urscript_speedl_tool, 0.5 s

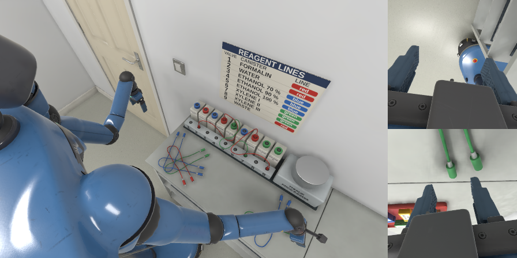R 416 1014 103, 43 88 -18, 39 -1 92, 53. L -397 904 816, 0 100 0, 78 0 -62, 94. Base. Camera 1065, -5 82 57, 100 6 0

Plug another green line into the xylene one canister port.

speedl(in_tool([0.031, 0.002, 0.055, -0.01, 0.00, -0.01]), a=5) # right
rq_move(164) # right
speedl(in_tool([0.000, 0.000, 0.000, 0.00, 0.00, 0.00]), a=5) # left
rq_move(0) # left
set_base([0.000, 0.000, 0.000])
